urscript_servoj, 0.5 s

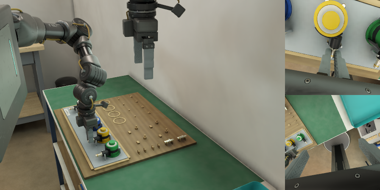R joints 151 -4 -135 103 -29 50 -160, 454 -32 1309, 0 0 -100, 0 -100 0, 110. L joints 73 55 -120 126 -57 -33 -10, 301 341 876, 0 0 -100, 27 -96 0, 9. Torso joints 872. Base. Camera 317 -689 1539, 18 89 -42, 98 -21 -1
servoj([2.6313, -0.0621, -2.3515, 1.7981, -0.4977, 0.8672, -2.7939]) # right
rq_move(0) # right
servoj([1.2708, 0.9577, -2.1008, 2.2047, -0.9936, -0.5808, -0.1792]) # left
rq_move(233) # left
set_torso([0.872])
set_base([0.000, 0.000, 0.0000])

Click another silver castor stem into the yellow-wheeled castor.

servoj([2.6233, -0.0701, -2.3562, 1.7818, -0.4980, 0.8742, -2.7994]) # right
servoj([1.2694, 0.9620, -2.0907, 2.1834, -0.9837, -0.5965, -0.2076]) # left
rq_move(254) # left
set_base([0.000, 0.000, 0.0004])
